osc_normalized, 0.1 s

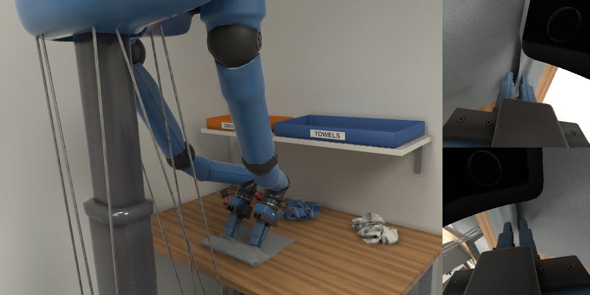R 373 -5 32, -60 0 -80, 80 0 -60, 14. L 375 120 31, -61 0 -80, -80 0 61, 14. Camera -565 -805 623, 69 69 -20, 70 -71 -5

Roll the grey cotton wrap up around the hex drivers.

[0.019, 0.002, -0.001, -0.008, -0.031, 0.000, 0.71, 0.021, 0.002, -0.005, 0.013, -0.028, 0.000, 0.71]
